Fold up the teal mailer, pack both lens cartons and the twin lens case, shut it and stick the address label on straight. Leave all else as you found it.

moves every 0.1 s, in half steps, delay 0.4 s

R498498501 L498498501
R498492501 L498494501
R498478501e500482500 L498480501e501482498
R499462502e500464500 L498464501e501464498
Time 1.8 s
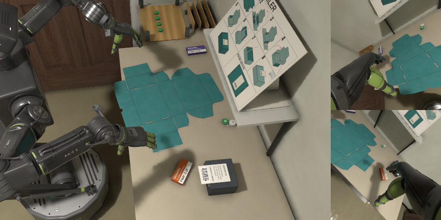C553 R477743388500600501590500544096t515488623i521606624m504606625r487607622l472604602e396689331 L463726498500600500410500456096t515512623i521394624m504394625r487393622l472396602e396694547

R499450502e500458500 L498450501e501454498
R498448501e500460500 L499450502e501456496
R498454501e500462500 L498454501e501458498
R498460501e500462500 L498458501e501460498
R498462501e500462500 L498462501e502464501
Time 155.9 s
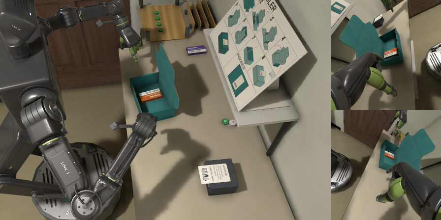C553 R482762417498600500499500600055t515499624i515595626m506544574r490540566l479539560e447737334 L459763529499600500435499576072t515512623i515394624m506456574r490460566l479461560e379742566

B501487544
B500492527
hold
hold
hold
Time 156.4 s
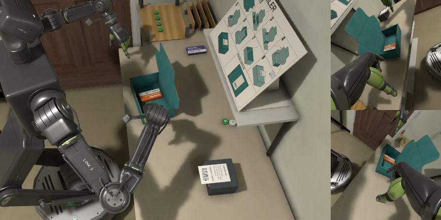C553 R489762428498600500481500598055t515499624i515595626m506544574r490540566l479539560e471738342 L446763535499600500422499563072t515512623i515394624m506456574r490460566l479461560e360742557

hold
hold
R520502484500510488500t500503500i500498500
R538504470500518478500t500504500i500491500
R546506465500520474500t500504500
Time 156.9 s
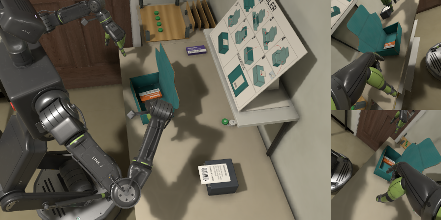C553 R490762431498600500478500598055t515499624i515595626m506544574r490540566l479539560e472737343 L443763536499600500421499561072t515512623i515394624m506456574r490460566l479461560e358742556

R551508469500522474500t500504500i500497500
R560514477500522474500t500504500i500498500
R568520487501520477500t500504500
R579526499500518478500t501500500i500501500
R586530507500516481500t500505500i500496500m500500499l500500499
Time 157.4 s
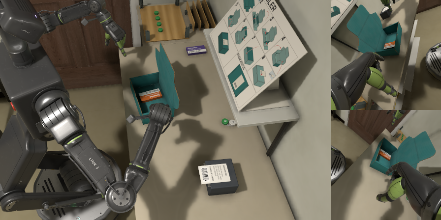C553 R499764425514599499491502600047t515503625i515587626m506544574r490540566l479539560e468730334 L443763536499600500421499561072t515512623i515394624m506456574r490460566l479461560e358742556

R588532514500514481500t500502500i500499500m500500501l500501500
R586532517500514481500t500504500i500496500m500500499l500500499
R584526528500512486500t500499500i500501500m500500501l500500501
R584518540500508488500t500499500
R581512552499506490500t500499500
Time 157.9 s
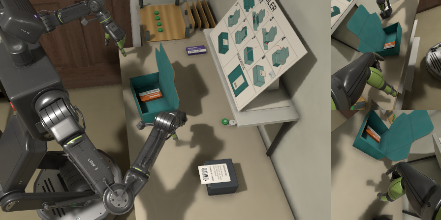C553 R521770424532595495509502600042t515507625i515585626m506544574r490540566l479539559e469738340 L443763536499600500421499561072t515512623i515394624m506456574r490460566l479461560e358742556

R579508558500504493500
R577506561500502493500
R574506562499502494500
R572506563500502496500
R567506559
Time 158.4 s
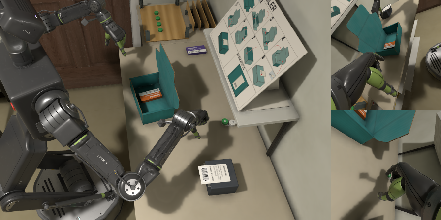C553 R545777434541591492519501598041t515508625i515585626m506544575r490540566l479539560e478748359 L443763536499600500421499561072t515512623i515394624m506456574r490460566l479461560e358742556

R553508551
R537506538
R519500522
hold
hold
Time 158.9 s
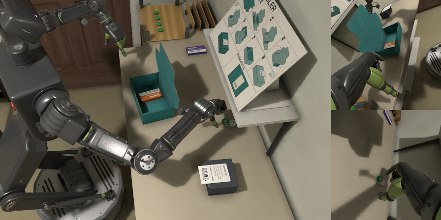C553 R565780450544590491521500598041t515508625i515585626m506544575r490540566l479539560e487747383 L443763536499600500421499561072t515512623i515394624m506456574r490460566l479461560e358742556

hold
R512522500500498500500t500504500i500497500
R526544500500496500500
R531552501t500504500
R529550499501498498500t500504500i500496500
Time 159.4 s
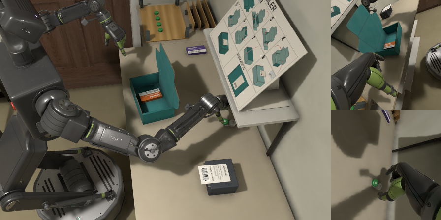C553 R569780454544589491520500598041t515508625i515585626m506544575r490540566l479539560e488746387 L443763536499600500421499561072t515512623i515394624m506456574r490460566l479461560e358742556

R521544497i500496500
R514530497t500503500i500496500
R507514497t500503500i500495500
Rt500504500i500494500
R498502496t500504500i500494500
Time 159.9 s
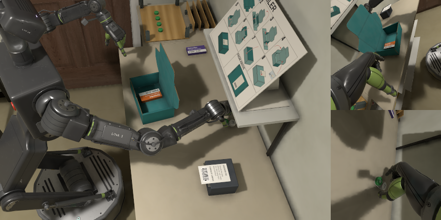C553 R577793454544589492518500598034t515513625i515581626m506544575r490540566l479539560e488744397 L443763536499600500421499561072t515512623i515394624m506456574r490460566l479461560e358742556

Rt500504500i500493500
Rt500504500i500493500
Rt500505500i500492500
Rt500505500i500492499
Rt500505500i501491499
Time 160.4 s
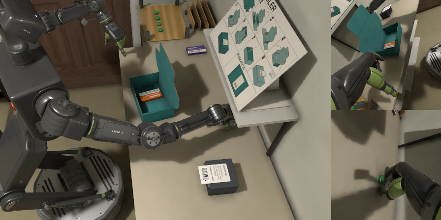C553 R578795454545589493518499598026t515518625i515575626m506544575r490540566l479539560e489743399 L443763536499600500421499561072t515512623i515394624m506456574r490460566l479461560e358742556

Rt500505500i501491500
Rt501505500i501494500
Rt501502500i501493500
Rt501505499i501493498m500500499l500500499
Rt501508498i502490497m500500497r500501498l500500498
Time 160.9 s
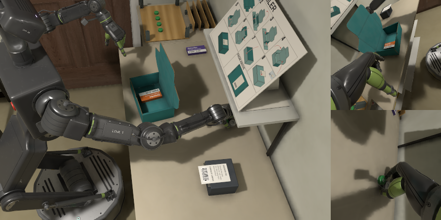C553 R578795454545589493518499598015t514524625i515565626m506544575r490540566l479539560e489744399 L443763536499600500421499561072t515512623i515394624m506456574r490460566l479461560e358742556

Rr500500497l501500497
Rt501510498i501490497m500500497r500500497
Ri501493498m500500497r500500497l501500497
Rt501508498i501493498m500500497
Rt501509498i501492498m500500497r500501498l500501498
